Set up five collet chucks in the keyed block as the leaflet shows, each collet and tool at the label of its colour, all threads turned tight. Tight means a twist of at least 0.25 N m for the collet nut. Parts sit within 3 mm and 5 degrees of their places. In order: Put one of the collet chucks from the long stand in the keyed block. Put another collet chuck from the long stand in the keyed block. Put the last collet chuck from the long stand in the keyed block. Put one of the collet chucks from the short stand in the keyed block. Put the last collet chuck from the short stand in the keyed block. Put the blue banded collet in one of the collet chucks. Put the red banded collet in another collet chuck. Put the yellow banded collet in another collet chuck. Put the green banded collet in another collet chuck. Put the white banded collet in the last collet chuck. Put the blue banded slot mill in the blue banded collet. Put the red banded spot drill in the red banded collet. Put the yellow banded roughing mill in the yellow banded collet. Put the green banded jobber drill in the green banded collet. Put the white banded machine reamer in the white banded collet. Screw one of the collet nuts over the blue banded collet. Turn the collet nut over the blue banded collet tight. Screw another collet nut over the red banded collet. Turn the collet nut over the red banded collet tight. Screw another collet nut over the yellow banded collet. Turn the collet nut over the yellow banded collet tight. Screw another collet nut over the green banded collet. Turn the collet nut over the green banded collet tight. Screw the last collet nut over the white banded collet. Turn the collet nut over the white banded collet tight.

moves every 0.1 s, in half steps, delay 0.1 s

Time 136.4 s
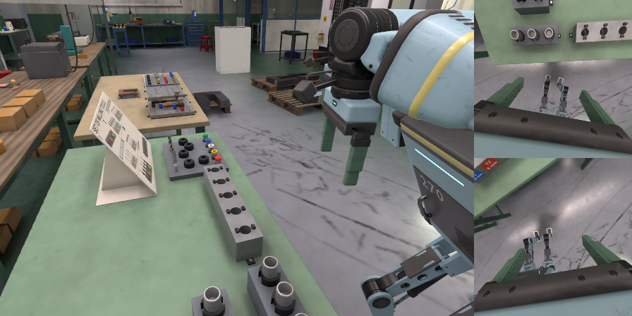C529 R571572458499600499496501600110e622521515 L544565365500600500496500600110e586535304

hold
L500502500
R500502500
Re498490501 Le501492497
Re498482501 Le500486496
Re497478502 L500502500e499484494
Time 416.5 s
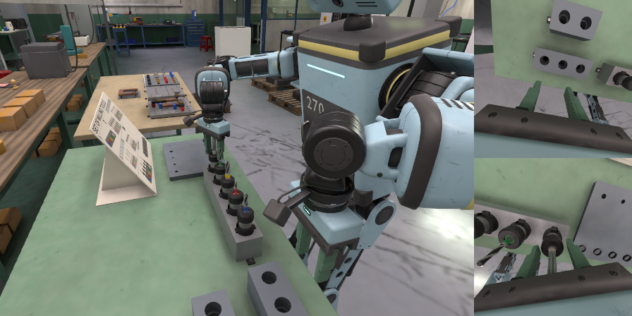C529 R480613461499600499422499562052e482558539 L528593332500600500469500595046e603535313

R500500500500472500460
R498500501500494500490
R498500501500504500490
R498500501499540498490e501496502
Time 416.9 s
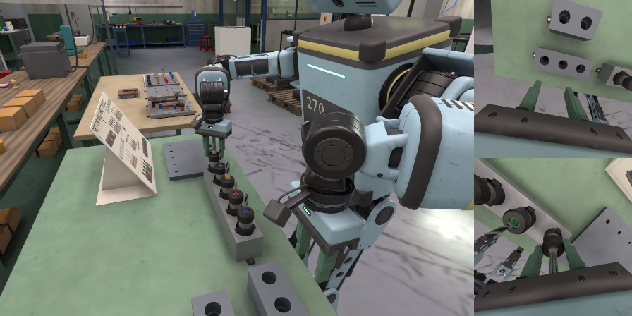C529 R480613460499600499406499533041e482557539 L528593332500600500469500595046e603535313

R498502501499586498500
R500502500499608498500
R500502500499612498500
R500502500499612498500
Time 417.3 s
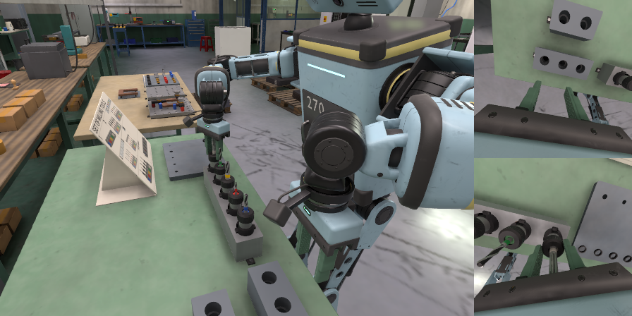C529 R480613461499600499436500577041e482558539 L528593332500600500469500595046e603535313

R502502499499614498500
R502502499498614501500
R502502499498614501500
R501502497497614499500
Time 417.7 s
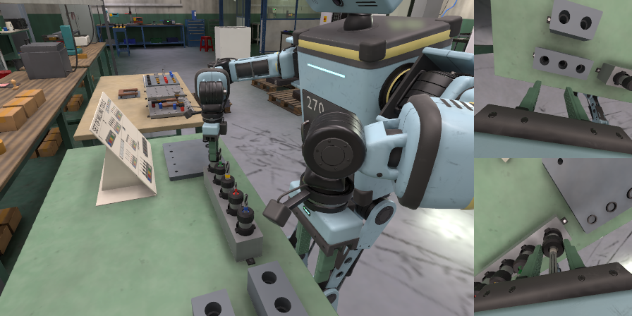C529 R480613461499600499518501598041e483561539 L528593332500600500469500595046e603535313

R501502497497612499500e503508501
R501502497498612501500
R499502498500614500500
R499502498500614500500
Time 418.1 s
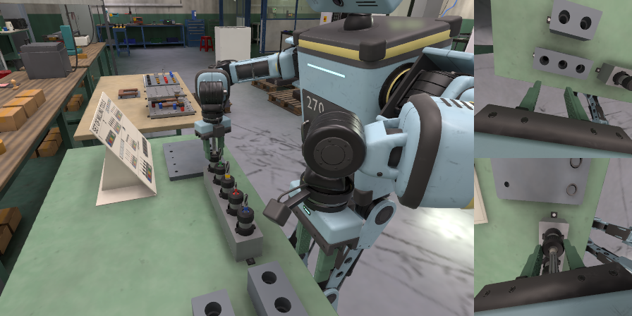C529 R480613461500600499581501559041e483563539 L528593332500600500469500595046e603535313

R499502498500614500500
R498502497500612500500
R498502497500612500500
R498502497500614500500
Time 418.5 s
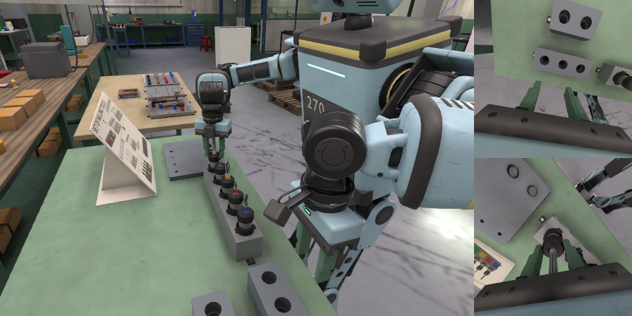C529 R480613461500600499594500466041e484566539 L528593332500600500469500595046e603535313

R496502498500614500500
R497502499500614500500e502510499
R497502499501614502500
R497502499501614502500
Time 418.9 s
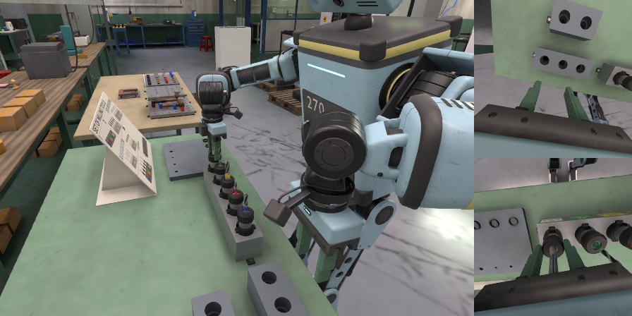C529 R480613461500600499535499406041e485569539 L528593332500600500469500595046e603535313

R497502499500614500500
R497502499500614500500
R497502499500614500500
R498502501500612500500
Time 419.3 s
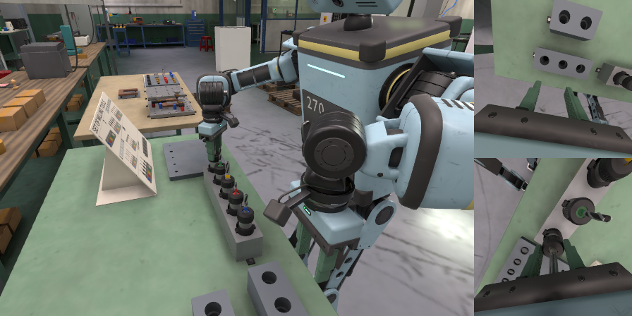C529 R480613460500600498450498413041e486573538 L528593332500600500469500595046e603535313

R498502501500610500500
R498502501500574500500
R498502501502528499500
R498502501502506499500
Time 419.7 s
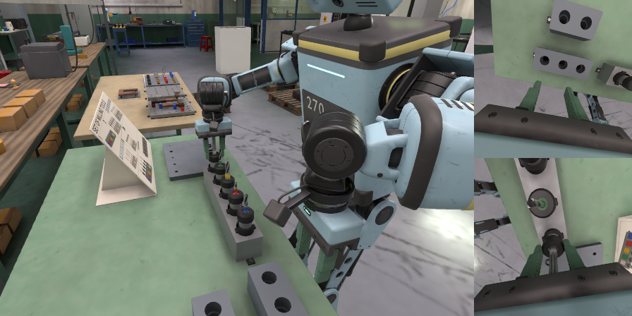C529 R480613460499600498405499469041e487577537 L528593332500600500469500595046e603535313

hold
R499502503500500500510
hold
hold
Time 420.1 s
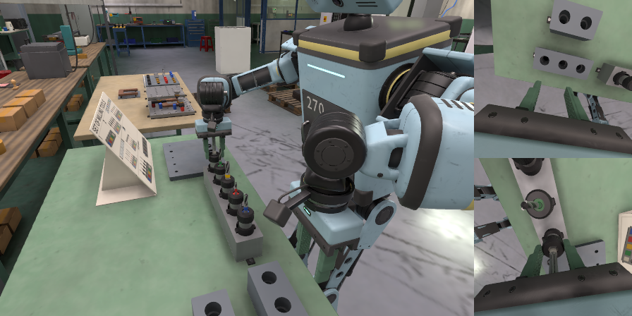C529 R480613460499600498404499472042e487577537 L528593332500600500469500595046e603535313

hold
R500500500500496500500
R502500499500460500500
R502498499500416500500
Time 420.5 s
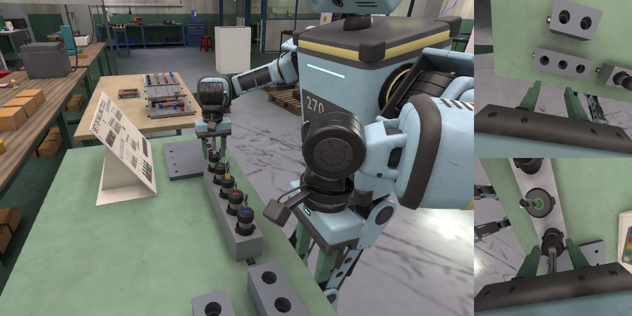C529 R480614461499600498404499471051e487577537 L528593332500600500469500595046e603535313

R500498500499392498500
R500500500499386498500e494474506
R500500500497386499500
R499498498497386499500
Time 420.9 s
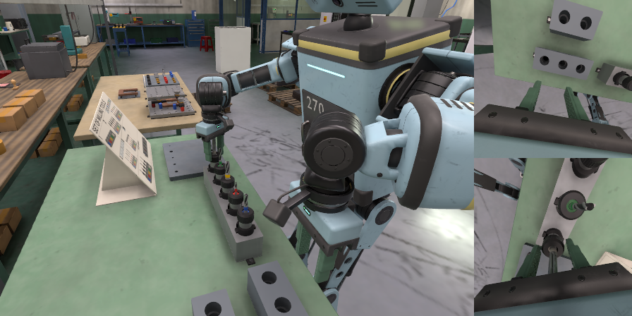C529 R480614461501600499450499414051e486573538 L528593332500600500469500595046e603535313

R500502500499386498500
R500500500499386498500
R501500502499386498500
R500498500497386499500
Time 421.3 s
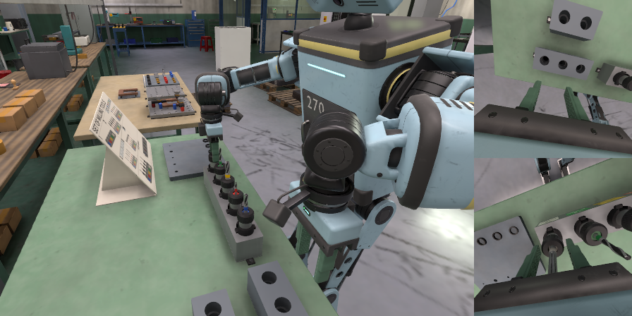C529 R480614460502600499524499403051e485569538 L528593332500600500469500595046e603535313

R500500500497386499500
R500500500497386499500
R500500500497388499500
R500500500500386500500
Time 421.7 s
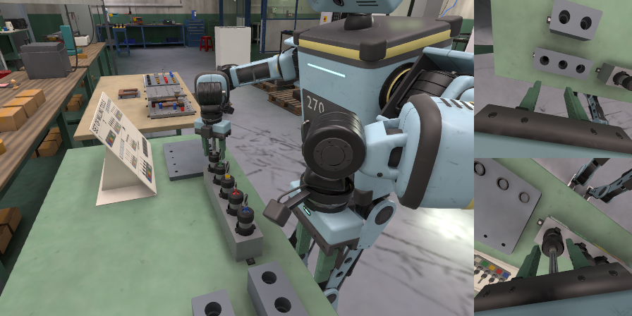C529 R480613461502600500594498466051e484567538 L528593332500600500469500595046e603535313

R498500501500386500500e493480500
R500500500499386498500
R500498500497386499500
R500498500497386499500
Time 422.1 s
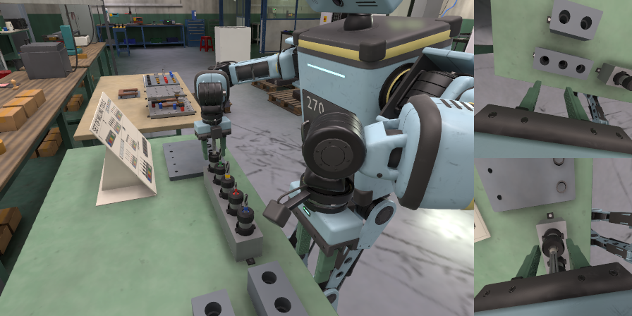C529 R480614461501600501591499540051e483563538 L528593332500600500469500595046e603535313

R498500501499386498500
R498500501499386498500
R500500500499386498500
R500500500500386500500
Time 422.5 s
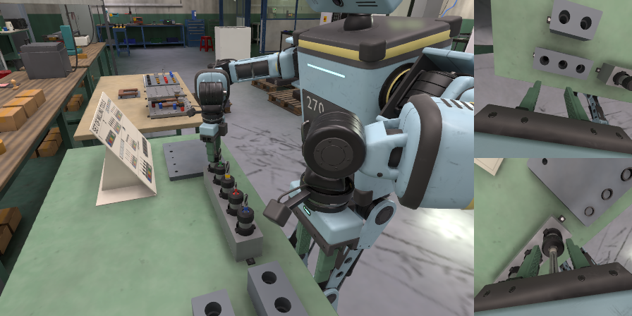C529 R480613461500600501517499599051e483561538 L528593332500600500469500595046e603535313

R499500498498386501500
R499500498497386499500e498484504
R500500500499386498500
R500500500499390498460
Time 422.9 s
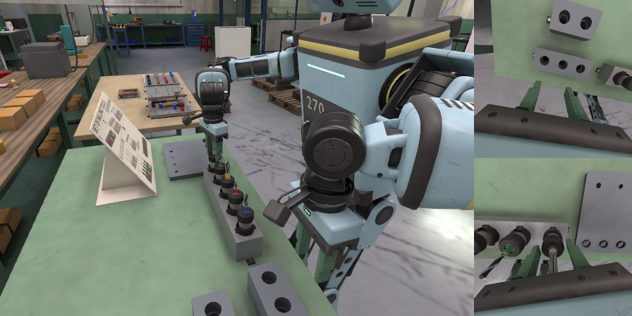C529 R480613461498600500444499583051e482558539 L528593332500600500469500595046e603535313

R500500500500426500460
R500500500500472500460
R500500500500494500490
R500500500500502500490
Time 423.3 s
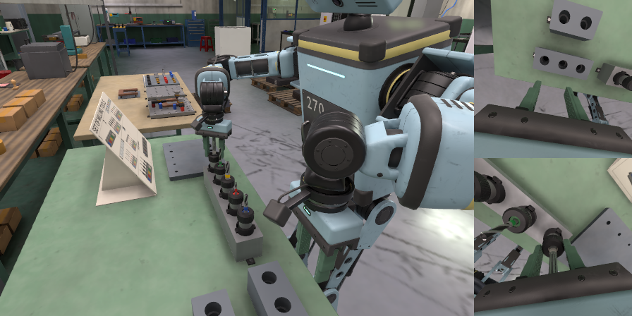C529 R480614461499600499405499531041e482557539 L528593332500600500469500595046e603535313

R500500500500540500490
R500500500499586498500
R500502500499608498500
R500502500499612498500
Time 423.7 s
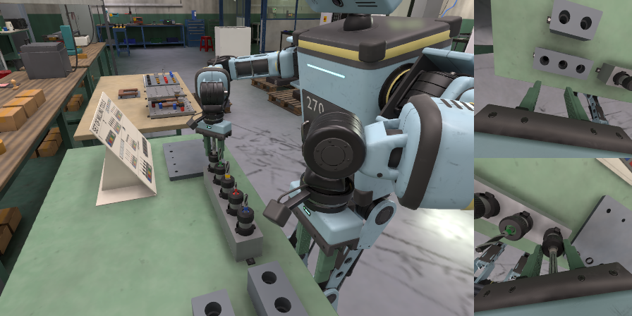C529 R480614461499600499419500559041e482558539 L528593332500600500469500595046e603535313

R500502500499614498500
R500502500499614498500e503506501
R500502500499614498500
R499502498500614500500
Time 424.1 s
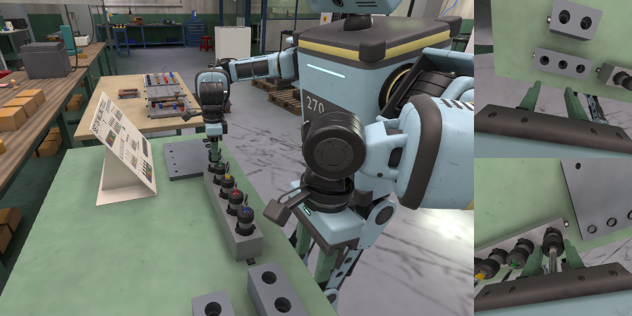C529 R480614461499600499492501600041e483560539 L528593332500600500469500595046e603535313

R499502498500614500500
R499502498500612500500
R499502498500612500500
R499502498500614500500
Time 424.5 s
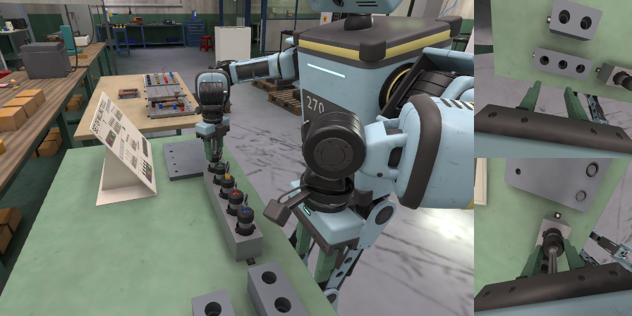C529 R480614461500600499571501570041e483563539 L528593332500600500469500595046e603535313

R499502498500614500500
R499502498500614500500
R499502498500614500500
R499502498500614500500e502510499
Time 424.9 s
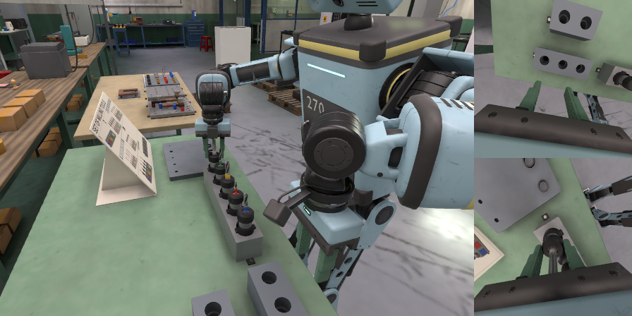C529 R480614461500600499600500502041e484566539 L528593332500600500469500595046e603535313

R499502498500614500500
R499502498500612500500
R499502498500612500500
R499502498500614500500
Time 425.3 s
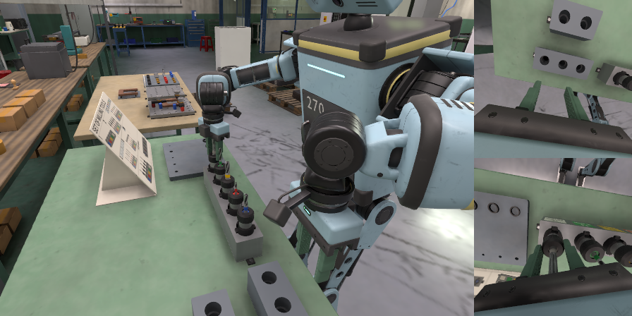C529 R480614461499600499557499418041e485569539 L528593332500600500469500595046e603535313

R499502498500614500500
R499502498500614500500
R499502498500614500500
R499502498500612500500
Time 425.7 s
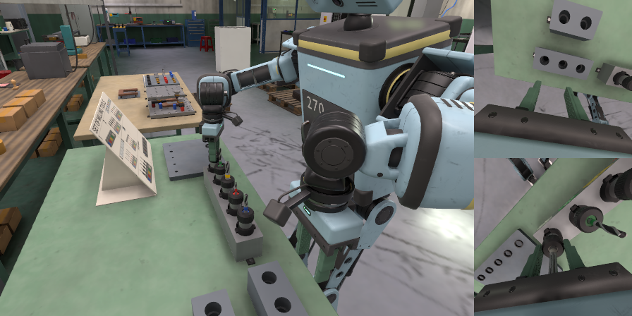C529 R480614461499600499485499401041e486573538 L528593332500600500469500595046e603535313

R499502498500612500500e505514497
R500502500500610500500
R500502500500576500500
hold
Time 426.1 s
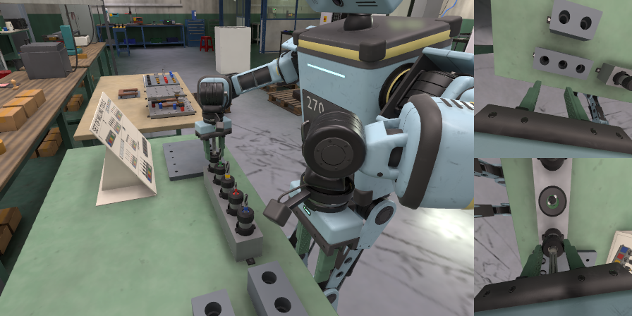C529 R480614460499600498410499457041e487577537 L528593332500600500469500595046e603535313

hold
R500502500500500500500
R500502500500500500511
hold
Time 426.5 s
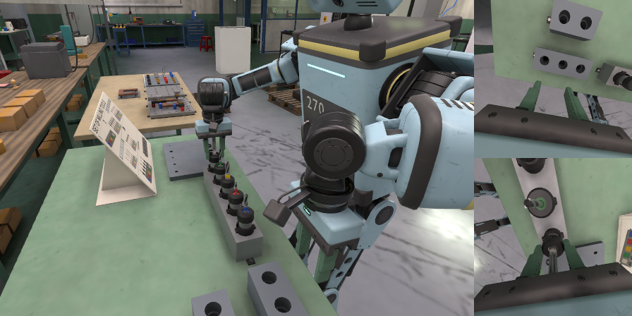C529 R480614460499600498405499469041e487577537 L528593332500600500469500595046e603535313

hold
hold
R500500500500498500500
R500498500500464500500
R500498500499420498500e492474507
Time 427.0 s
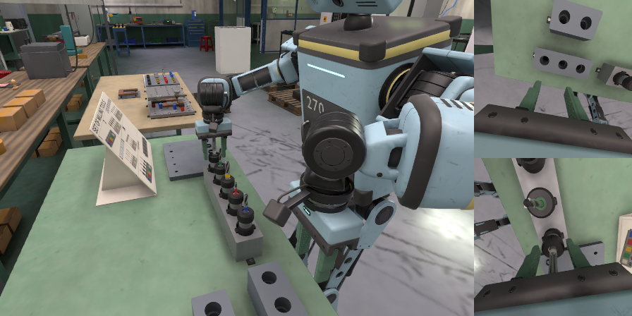C529 R480614460499600498405499468052e487578537 L528593332500600500469500595046e603535313

R500498500499400498500e487458510
R498498501497396499500
R500500500499396498500
R500500500499394498500
